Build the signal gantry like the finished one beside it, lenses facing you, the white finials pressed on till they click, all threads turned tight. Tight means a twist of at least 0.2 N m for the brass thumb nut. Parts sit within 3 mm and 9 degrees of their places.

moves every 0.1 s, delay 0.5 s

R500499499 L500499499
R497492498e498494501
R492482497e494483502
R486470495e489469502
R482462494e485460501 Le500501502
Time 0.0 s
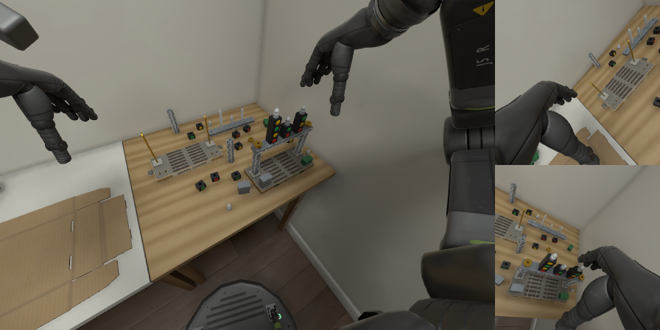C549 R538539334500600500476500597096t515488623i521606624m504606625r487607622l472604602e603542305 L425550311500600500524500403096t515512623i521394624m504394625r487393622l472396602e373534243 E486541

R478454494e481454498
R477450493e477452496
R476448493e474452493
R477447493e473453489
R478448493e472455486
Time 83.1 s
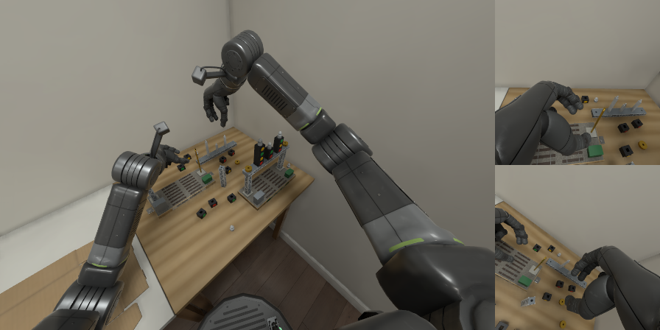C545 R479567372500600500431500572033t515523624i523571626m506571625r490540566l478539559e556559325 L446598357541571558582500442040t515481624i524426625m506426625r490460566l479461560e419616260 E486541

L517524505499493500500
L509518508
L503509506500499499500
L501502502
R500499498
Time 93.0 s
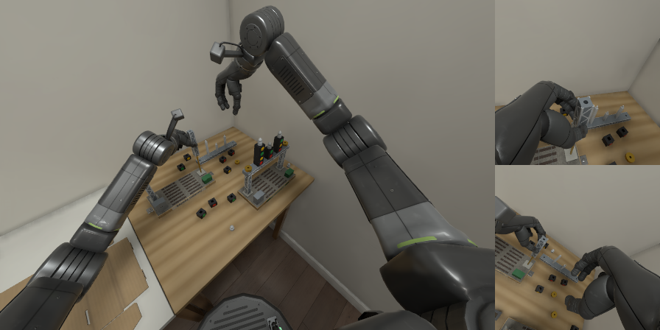C545 R487560374501600500431501572033t515523624i523571626m506571625r490540566l478539559e560555325 L449599378547570553571505429013t515467624i523439625m506439625r490457556l478459551e411601272 E486541

L500506498
hold
hold
hold
L500500499
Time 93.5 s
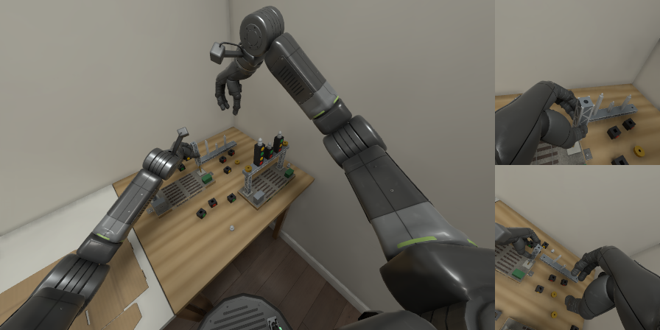C545 R487560374501600500431501572033t515523624i523571626m506571625r490540566l478539559e560555325 L449612378548570553571505429013t515467624i523439625m506439625r490457556l478459551e411606267 E486541

L500502499
L500503499
L500504499
L500504499
L500504499
L500504499
L500504499
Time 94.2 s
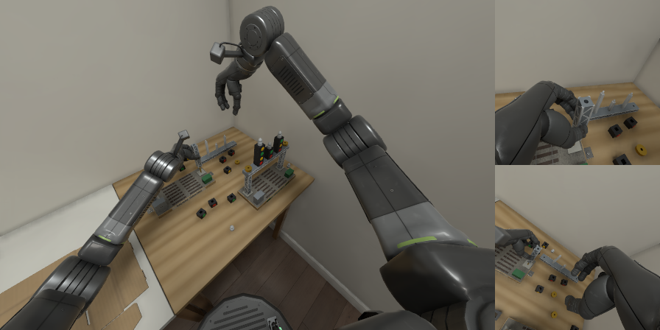C545 R487560374501600500431501572033t515523624i523571626m506571625r490540566l478539559e560555325 L449614378547570553571505429013t515467624i523439625m506439625r490457556l478459551e412607267 E486541

L500504499
L500504499
L500504499
L500504499
L500504498
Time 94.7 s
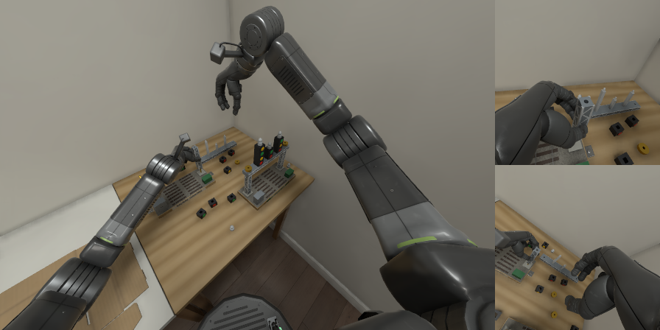C545 R487560374501600500431501572033t515523624i523571626m506571625r490540566l478539559e560555325 L449617378548570553571505429013t515467624i523439625m506439625r490457556l478459551e412608266 E486541

L500504498
L500504499
L500505499
L500505499
L500504499t501481493
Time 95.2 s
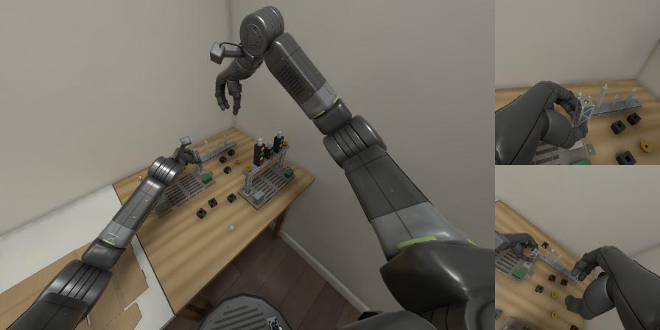C545 R487560374501600500431501572033t515523624i523571626m506571625r490540566l478539559e560555325 L449619378547570553571505429013t515467624i523439625m506439625r490457556l478459551e413609265 E486541

L500504499
L500504499
L500503499
hold
hold
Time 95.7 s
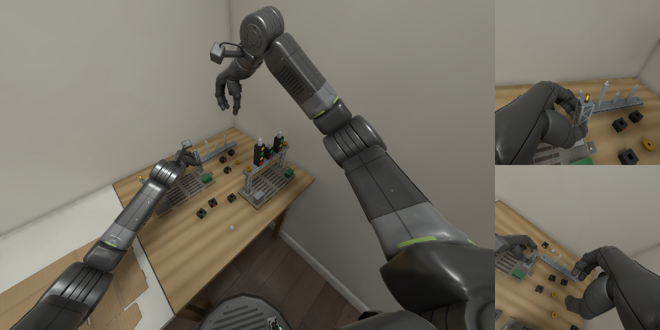C545 R487560374501600500431501572033t515523624i523571626m506571625r490540566l478539559e560555325 L449622378548570553571505429013t515467624i523439625m506439625r490457556l478459551e413610264 E486541

Lt500490497i499505498m500506497
L499499500t499500500i500501500m500501500
Lt500501500i500499500m500499500
L499498500t500501500i500498500m500498500
Lt500501500i500497500m500497500
L499497499t500502500i500497500m500497500
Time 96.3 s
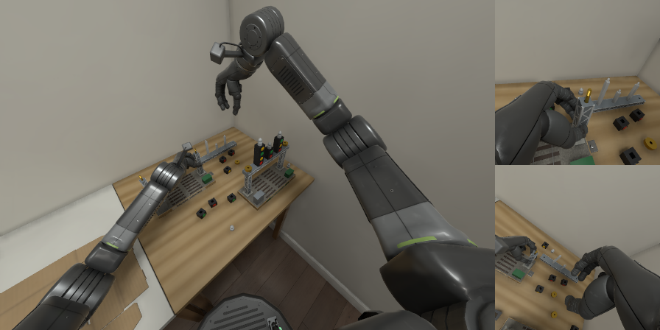C545 R487560374501600500431501572033t515523624i523571626m506571625r490540566l478539559e560555325 L449624378548570553571505429013t515467624i523439625m506439625r490457556l478459551e413610264 E486541

L495493494t500504499m500496500
L491486490i500499500e487496495
L489477487t500503500r500502502l500501501e483493496
R498498498 L490468488i500499500r500501504l500501503
R489499496 L495459493r500502507l501503504
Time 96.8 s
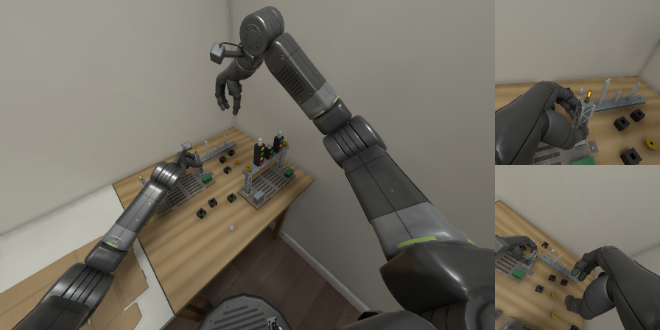C545 R487560374501600500431501572033t515523624i523571626m506571625r490540566l478539559e560555325 L449624378548570553571505429019t515470625i523436625m506436625r490457556l478459551e413610264 E486541

R478499494 L499453498l501501505
R465499490 L503450501r500500504
R457499488 L503451501r500500502l500500502e498479520
R455499487 L503455500r500500502l500500502e498479518
R459499489 L502462498e498482514
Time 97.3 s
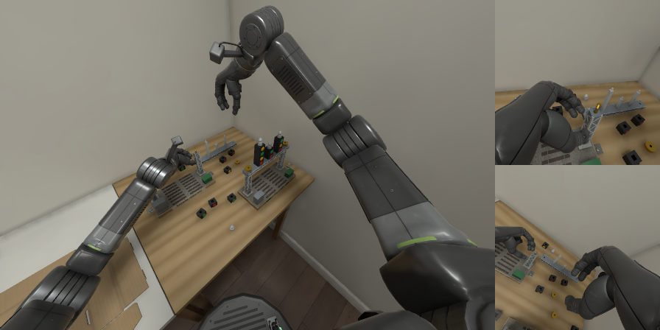C545 R486560374501600500431501572033t515523624i523571626m506571625r490540566l478539559e560555325 L444614374547570553571505430025t515474624i523434625m506433625r490458559l478460553e408608262 E486541

R474498492 L502476498l500500502
Lr500501501
R501499499
hold
hold
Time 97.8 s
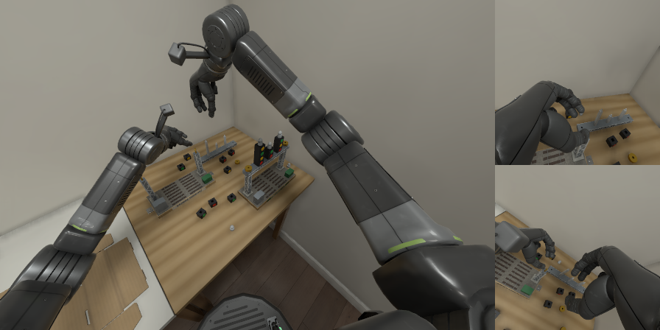C545 R467560369501600499431501572033t515523624i523571626m506571625r490540566l478539559e547553325 L446590374547570553571505430026t515474624i523433625m506433625r490459565l479461558e406599270 E486541

hold
hold
R502499499
L501498499
hold
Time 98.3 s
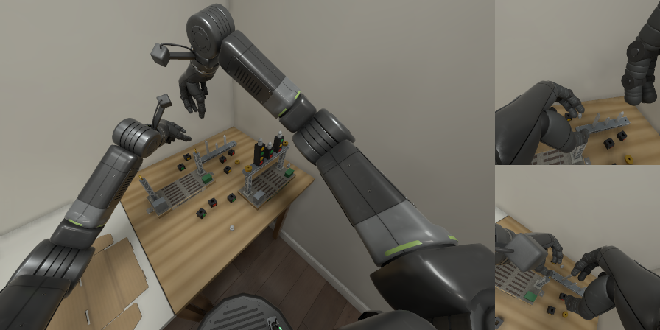C545 R463560368501600500431501572033t515523624i523571626m506571625r490540566l478539559e541552324 L446587374547570553571505430026t515474624i523433625m506433625r490460566l478461559e406596272 E486541

hold
B502497495
B508489482
B517477464
B524466447
B528460438
B528458435
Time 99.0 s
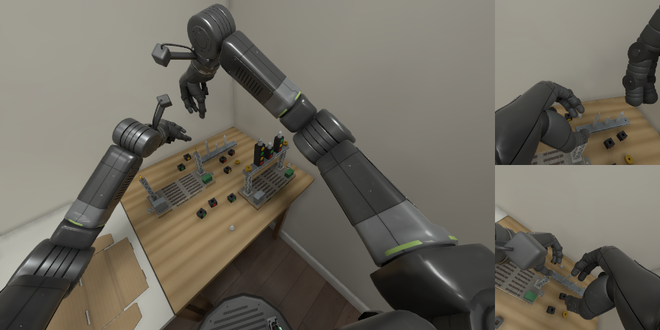C545 R463560368501600500431501572033t515523624i523571626m506571625r490540566l478539559e542552324 L446587374548570553571505430026t515474624i523433625m506433625r490460566l478461559e406596272 E486541

B526462442
B520472455
B512484473
hold
hold
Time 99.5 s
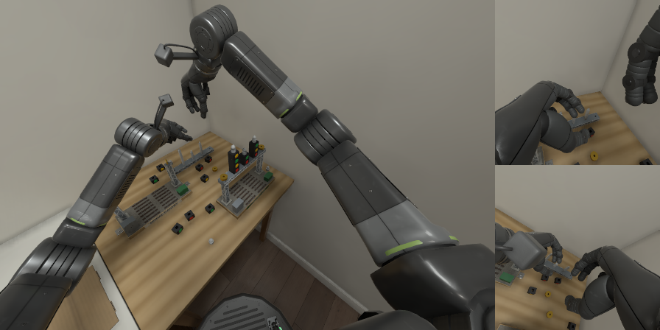C545 R464560368501600500431501572033t515523624i523571626m506571625r490540566l478539559e543552325 L447587374548570553571505429026t515474624i523433625m506433625r490460566l478461559e408596273 E486541

hold
hold
hold
R504500502
hold
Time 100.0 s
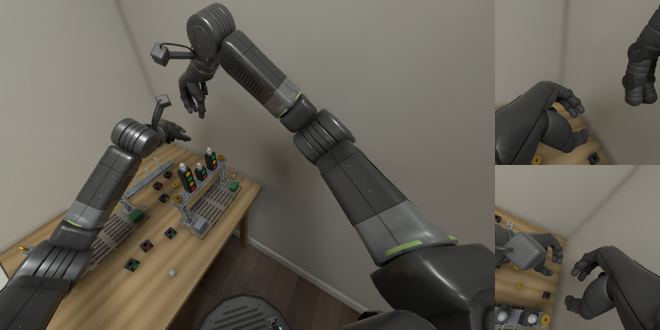C545 R462560366500600499431501572033t515523624i523571626m506571625r490540566l478539559e540552323 L445586373547571553571505430026t515474624i523433625m506433625r490460566l478461559e404596270 E486541

hold
hold
hold
E501500
E515501
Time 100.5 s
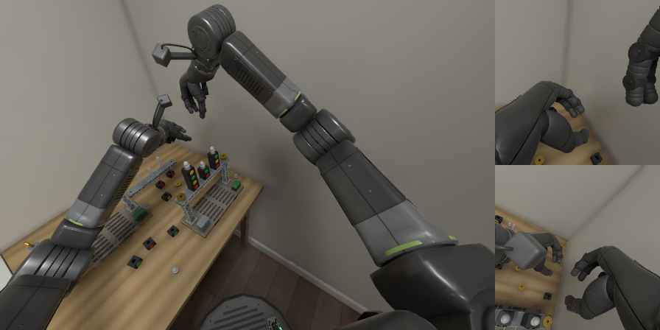C545 R463560368501600499431501572033t515523624i523571626m506571625r490540566l478539559e541552324 L446587374548570553571505429026t515474624i523433625m506433625r490460566l478461559e406596272 E486541

E542502
E577503
E609504
E630505
E638506
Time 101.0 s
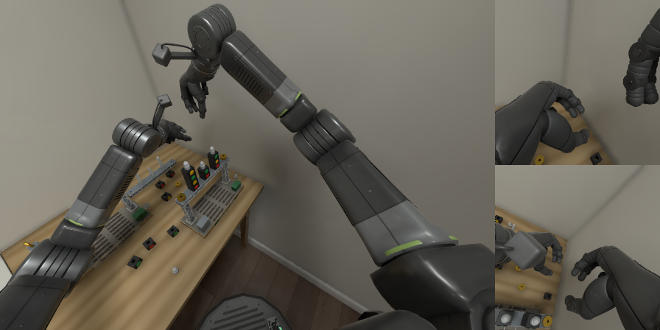C545 R463560368501600500431501572033t515523624i523571626m506571625r490540566l478539559e542552324 L446587374548570553571505429026t515474624i523433625m506433625r490460566l478461559e406596272 E486541

E630506
E608505
E574503
hold
hold
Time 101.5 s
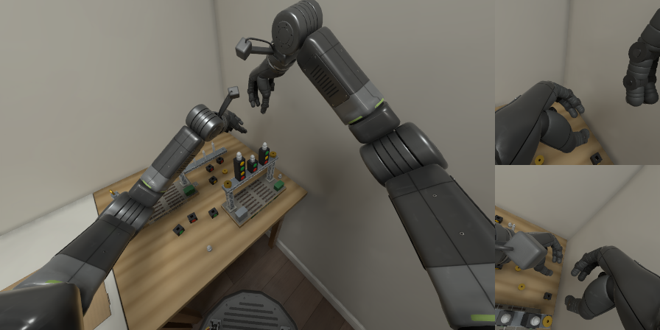C546 R519560371501600499464501593033t515523624i523571626m506571625r490540566l478539559e575551302 L505586384564570531539505408026t515474624i523433625m506433625r490460566l478461559e430596305 E509542

hold
hold
hold
hold
R500497499
